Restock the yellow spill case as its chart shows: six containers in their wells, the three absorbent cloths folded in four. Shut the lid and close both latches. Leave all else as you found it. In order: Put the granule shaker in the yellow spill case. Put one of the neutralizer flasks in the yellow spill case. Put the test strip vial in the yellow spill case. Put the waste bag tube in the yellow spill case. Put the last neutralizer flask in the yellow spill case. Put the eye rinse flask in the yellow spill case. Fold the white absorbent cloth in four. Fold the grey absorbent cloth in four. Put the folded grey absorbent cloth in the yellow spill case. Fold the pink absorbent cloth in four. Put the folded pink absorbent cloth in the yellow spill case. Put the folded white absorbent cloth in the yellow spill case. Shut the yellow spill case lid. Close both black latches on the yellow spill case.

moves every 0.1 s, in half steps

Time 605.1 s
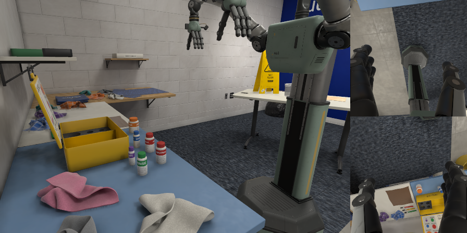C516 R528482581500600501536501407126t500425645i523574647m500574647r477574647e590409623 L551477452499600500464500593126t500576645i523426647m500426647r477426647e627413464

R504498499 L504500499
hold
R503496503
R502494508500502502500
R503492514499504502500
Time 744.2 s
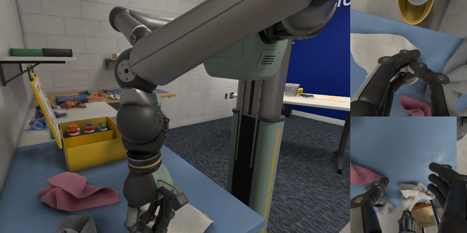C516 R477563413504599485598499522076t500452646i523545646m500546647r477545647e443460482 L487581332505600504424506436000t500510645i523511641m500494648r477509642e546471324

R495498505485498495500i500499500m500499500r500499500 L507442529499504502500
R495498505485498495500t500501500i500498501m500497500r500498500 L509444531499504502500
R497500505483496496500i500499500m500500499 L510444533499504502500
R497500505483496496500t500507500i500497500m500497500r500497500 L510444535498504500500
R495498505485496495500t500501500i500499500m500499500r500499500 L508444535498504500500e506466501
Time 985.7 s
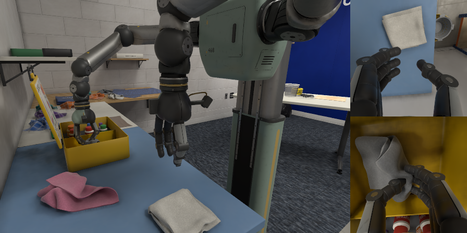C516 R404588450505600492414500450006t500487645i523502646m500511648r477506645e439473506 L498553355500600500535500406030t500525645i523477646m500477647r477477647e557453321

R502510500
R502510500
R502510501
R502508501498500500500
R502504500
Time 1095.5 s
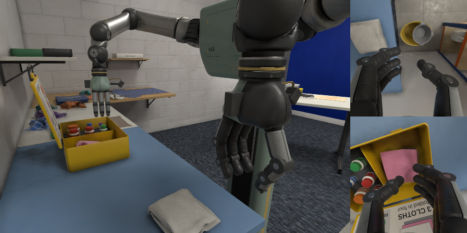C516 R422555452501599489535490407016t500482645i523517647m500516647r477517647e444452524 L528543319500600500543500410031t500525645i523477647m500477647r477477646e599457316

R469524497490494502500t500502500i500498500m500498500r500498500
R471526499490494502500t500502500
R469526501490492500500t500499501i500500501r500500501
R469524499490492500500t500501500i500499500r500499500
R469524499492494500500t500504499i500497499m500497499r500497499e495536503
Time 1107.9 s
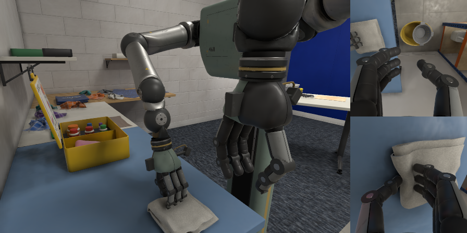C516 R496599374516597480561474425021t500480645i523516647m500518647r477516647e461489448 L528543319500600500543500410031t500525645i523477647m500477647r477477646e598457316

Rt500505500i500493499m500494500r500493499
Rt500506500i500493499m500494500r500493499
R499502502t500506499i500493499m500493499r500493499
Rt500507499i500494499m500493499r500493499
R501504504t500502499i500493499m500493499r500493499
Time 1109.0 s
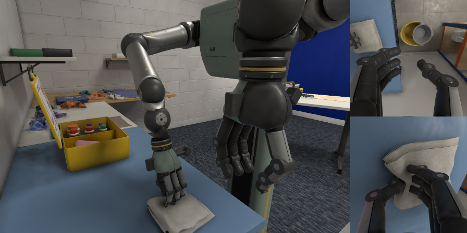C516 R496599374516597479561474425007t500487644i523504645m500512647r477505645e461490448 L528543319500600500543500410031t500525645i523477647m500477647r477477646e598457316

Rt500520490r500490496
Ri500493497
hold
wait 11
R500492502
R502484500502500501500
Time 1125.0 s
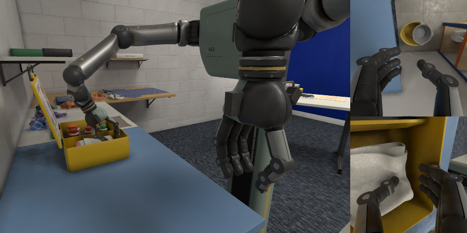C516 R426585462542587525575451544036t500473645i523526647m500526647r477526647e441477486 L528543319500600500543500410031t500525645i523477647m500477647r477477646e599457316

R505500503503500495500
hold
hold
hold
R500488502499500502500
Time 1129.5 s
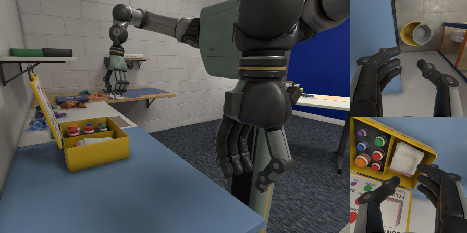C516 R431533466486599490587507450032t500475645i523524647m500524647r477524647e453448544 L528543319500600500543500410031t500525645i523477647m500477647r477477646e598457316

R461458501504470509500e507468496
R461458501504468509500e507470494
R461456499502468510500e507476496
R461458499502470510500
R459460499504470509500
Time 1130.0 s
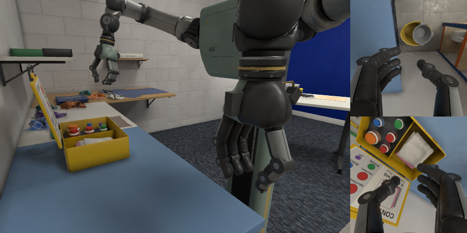C516 R420522466481597488596516478032t500475645i523524647m500524647r477524647e455442544 L528543319500600500543500410031t500525645i523477647m500477647r477477646e598457316

R458464497504470509500
R457464494504470509500
R453464492505470511500
R446464490503470512500
R441464487503472514500
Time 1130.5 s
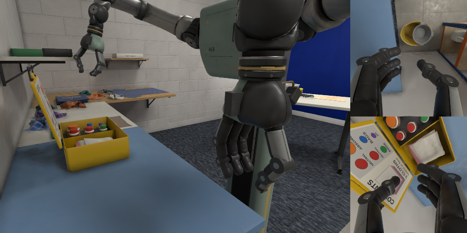C516 R406512463476596486597525506032t500475645i523524647m500524647r477524647e455438540 L528543319500600500543500410031t500525645i523477647m500477647r477477646e598457316

R436466482503472514500
R433468479503472514500e494480464
R431472477504472516500e493480463
R431472477504472516500e489492463
R433474477503474514500e485500462
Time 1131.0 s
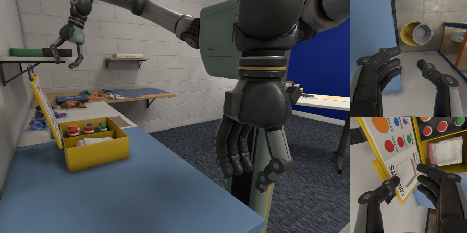C516 R387504457468593482587536533032t500475645i523524647m500524647r477524647e453434531 L528543319500600500543500410031t500525645i523477647m500477647r477477646e599457316

R440478479503476514500e487500464
R448482481501480512500e492496467
R460484489500484510500e494498475
R473486492502488508500
R489492496
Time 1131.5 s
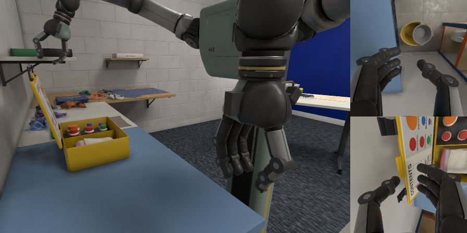C516 R375500453464591479578542547032t500475645i523524647m500524647r477524647e451433524 L528543319500600500543500410031t500525645i523477647m500477647r477477646e599457316

hold
hold
hold
hold
R490506494
R478514485498500500500
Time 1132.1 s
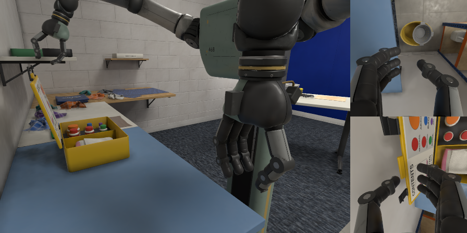C516 R373501452464591478578542546032t500475645i523524647m500524647r477524647e450434523 L528543319500600500543500410031t500525645i523477647m500477647r477477646e599457316

R463522474
R453526468
R458524471
R473516480
R488506491
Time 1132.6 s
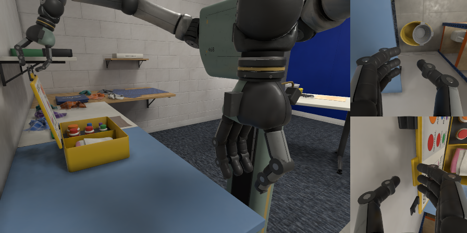C516 R363507444464591478578542546032t500475645i523524647m500524647r477524647e447437510 L527543319500600500543500410031t500525645i523477647m500477647r477477646e599457316

hold
hold
hold
hold
R502502501
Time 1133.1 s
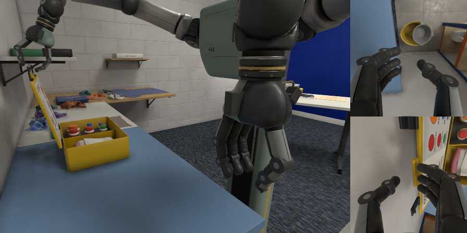C516 R363507444464591478578542546032t500475645i523524647m500524647r477524647e446438509 L528543319500600500543500410031t500525645i523477647m500477647r477477646e599457316

R502504501
R503506503
R503508503
R505510503
R505510503
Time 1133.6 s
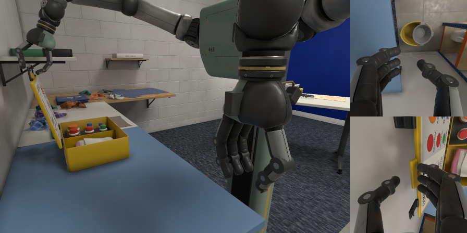C516 R363510444464591478578542546032t500475645i523524647m500524647r477524647e446439510 L528543319500600500543500410031t500525645i523477647m500477647r477477646e599457316

R503510503
R503510503
R505510503
R505510503
R505508503
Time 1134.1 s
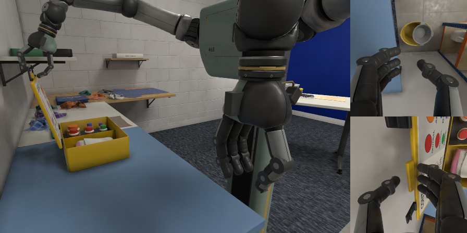C516 R364513445464591478578542546032t500475645i523524647m500524647r477524647e446440511 L528543319500600500543500410031t500525645i523477647m500477647r477477646e599457316

R503508503
R503510503
R505510503
R505508503
R504508501
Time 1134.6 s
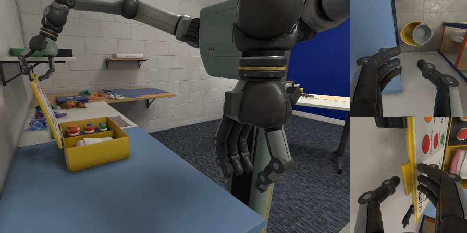C516 R364516445464591478578542546032t500475645i523524647m500524647r477524647e445441512 L528543319500600500543500410031t500525645i523477647m500477647r477477646e599457316

R502510501
R503510503
R503510505
R503508503
R505506503
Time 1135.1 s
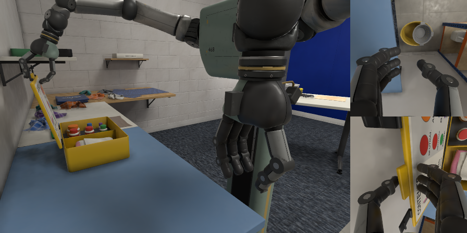C516 R365519445464591478578542546032t500475645i523524647m500524647r477524647e445443513 L528543319500600500543500410031t500525645i523477647m500477647r477477646e599457316

R504502501
hold
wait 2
R508496506
R515494511
R524490517499502502500
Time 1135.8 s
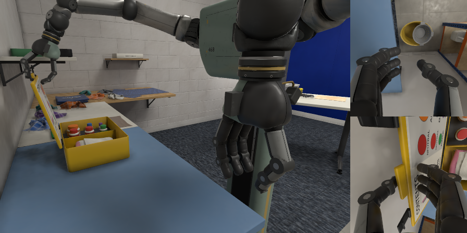C516 R366519446464591478578542546032t500474645i523524647m500524647r477524647e445443515 L528543319500600500543500410031t500525645i523477647m500477647r477477646e599457316

R532490521
R539490526499500502500e512490540
R543492527499500502500
R545492526499500502500
R546496528499500502500
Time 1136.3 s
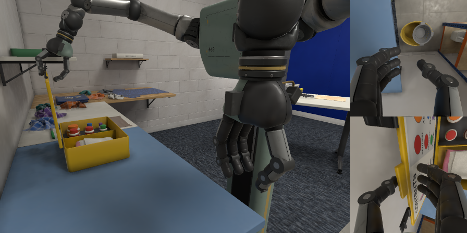C516 R376517452461589477577545545032t500474645i523524647m500524647r477524647e449441528 L528543319500600500543500410031t500525645i523477647m500477647r477477646e599457316

R544498529499500502500
R543500527499500502500
R545504526499500502500
R546506528499500502500
R543506527499500502500
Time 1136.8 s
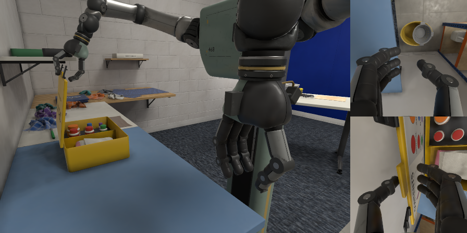C516 R388517459458588476576548544032t500474645i523524647m500524647r477524647e453444541 L528543319500600500543500410031t500525645i523477647m500477647r477477646e599457316

R543510527499500502500e512530542
R543512527497500503500e513530540
R544514529499500502500
R543514525499500502500
R543518525499500502500
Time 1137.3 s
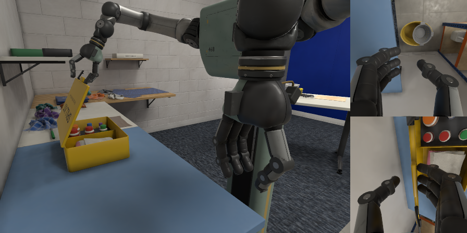C516 R400521466456586474574551543033t500474645i523524647m500524647r477524647e458451552 L528543319500600500543500410031t500525645i523477647m500477647r477477646e598457316

R541522525499500502500
R538524524499500502500
R538526522499500502500
R536528522499500502500
R534532523499500502500
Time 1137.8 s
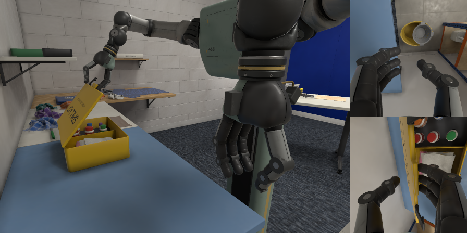C516 R410528472454584473573554543033t500474645i523524647m500524647r477524647e463458561 L528543319500600500543500410031t500525645i523477647m500477647r477477646e598457316

R533532519499500504500r500499499
R531534517497500505500
R529536518
R529538518499500502500r500499500
R526540516499500502500
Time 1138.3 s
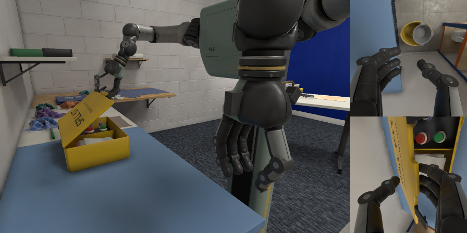C516 R418538476451583472571556542033t500474645i523524647m500524647r477524646e469466568 L528543319500600500543500410031t500525645i523477647m500477647r477477646e598457316

R526540514499500502500
R524540515497500503500
R524542515497500503500r500498500
R524542513499500504500
R521544511499500504500
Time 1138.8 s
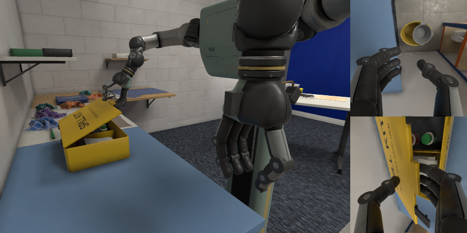C516 R424550480449581470570559541033t500474645i523524647m500524647r477524647e475472573 L528543319500600500543500410031t500525645i523477647m500477647r477477646e598457316

R519544510497500503500
R517540510497500503500
R512532509
R510526506
R507518504499500502500
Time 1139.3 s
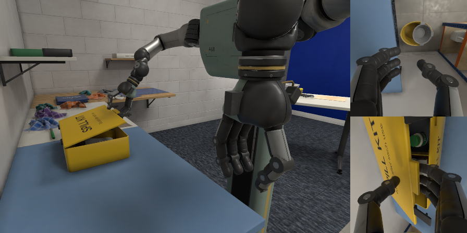C516 R428560482447579469569561540033t500474645i523524647m500524647r477524647e479475576 L528543319500600500543500410031t500525645i523477647m500477647r477477646e598457316

hold
hold
hold
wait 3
R502498500
R503498497
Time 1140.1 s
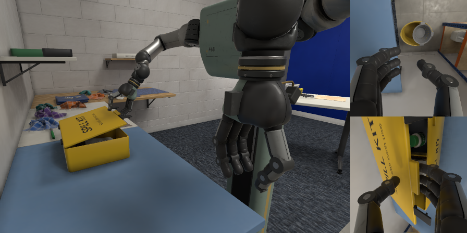C516 R428561482447579469568562540033t500474645i523524647m500524647r477524647e480476576 L528543319500600500543500410031t500525645i523477647m500477647r477477646e598457316

Rr500499499
hold
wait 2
R502500501
R502504501r500499500
R503508503
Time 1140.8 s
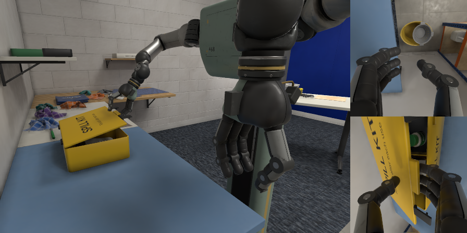C516 R428562482447579469568562540033t500474645i523524647m500524647r477524646e479476576 L528543319500600500543500410031t500525645i523477647m500477647r477477646e598457316

R503508503500498500500
R503508503
R503510503
R503510503499500502500
R503508503
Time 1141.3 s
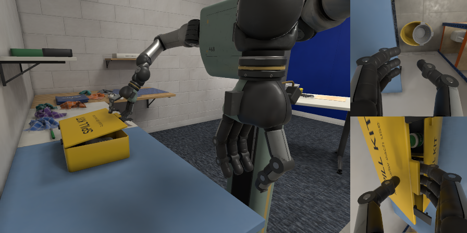C516 R429565483447578468567562540033t500474645i523524647m500524647r477524646e479476576 L528543319500600500543500410031t500525645i523477647m500477647r477477646e598457316

R503508503
R502510501
R502510501r500498500
R502510501
R502510501499500502500
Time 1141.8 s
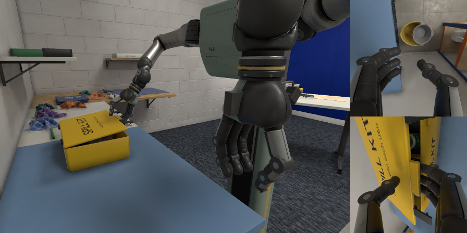C516 R429568483446578468567562540033t500474645i523524647m500524647r477524647e479476576 L528543319500600500543500410031t500525645i523477647m500477647r477477646e598457316

R502510501
R502508501
R502508501
R502510501
R502510501
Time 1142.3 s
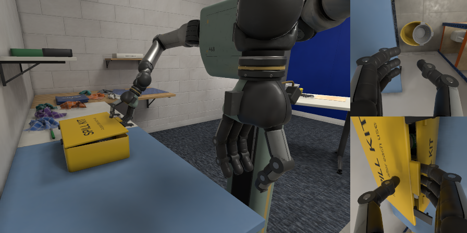C516 R429571483446577468567563539033t500474645i523524647m500524647r477524647e477476575 L528543319500600500543500410031t500525645i523477647m500477647r477477646e598457316

R502510500r500499500
R502510500498500500500
R502510501
R502508501
R502506501500500502500e497504497
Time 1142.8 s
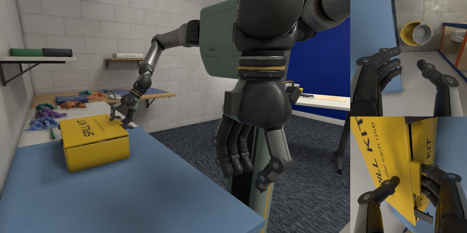C516 R429574483445577467566564539033t500474645i523524647m500524647r477524647e476476574 L528543319500600500543500410031t500525645i523477647m500477647r477477646e598457316

R502504501r500499499e500506498
Re500502498
hold
hold
hold
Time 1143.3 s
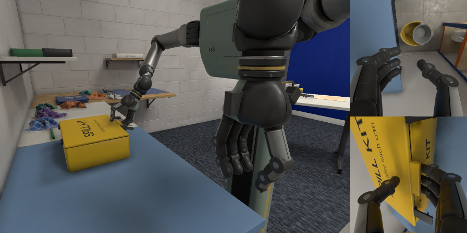C516 R429575483445577467566564539033t500474645i523524647m500524647r477524646e476477574 L528543319500600500543500410031t500525645i523477647m500477647r477477646e598457316

Rt500499500i500501500m500501500r500501500
R502500501t500496500i500505500m500504500r500505500
R504502501t500492500i500508500m500507500r500509500
Rt500490500i500510500m500510500r500513500
R505500503t500488500i500511500m500511500r500512500
R505500503t500488500i500511500m500512500r500511500
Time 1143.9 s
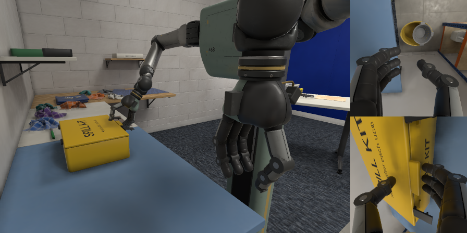C516 R429575483445577467566564539052t500465645i523534647m500534647r477536646e476477574 L528543319500600500543500410031t500525645i523477647m500477647r477477646e598457316

R505502503498500500500t500490500i500509500
R505502503t500494500
R510500506
R514496509
R512496507
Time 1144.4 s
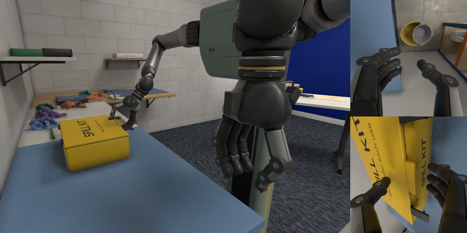C516 R431576484445577467566564539069t500456645i523543647m500542647r477543646e478477575 L528543319500600500543500410031t500525645i523477647m500477647r477477646e598457316

hold
hold
hold
hold
R504488501
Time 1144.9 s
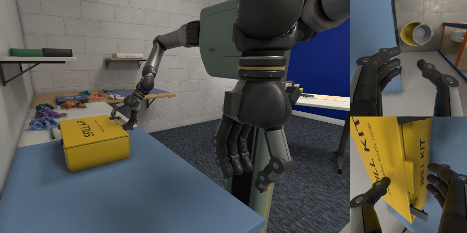C516 R432576485445576467566564539069t500456645i523543647m500542647r477543646e478477575 L528543319500600500543500410031t500525645i523477647m500477647r477477646e598457316

R509474504
R511458504
R514450499502500500500
R516448488
R515456476
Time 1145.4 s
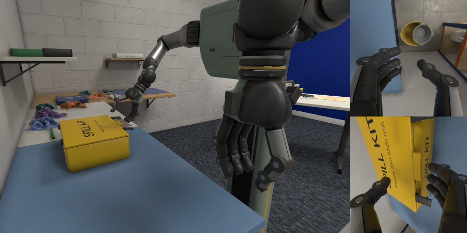C516 R435565484445577467566564539069t500456645i523543647m500543647r477543646e484476579 L528543320500600500543500410031t500525645i523477647m500477647r477477646e598457316

R518472463
R523486456
R527492448
R527496448e431506444
R529500448e428508437
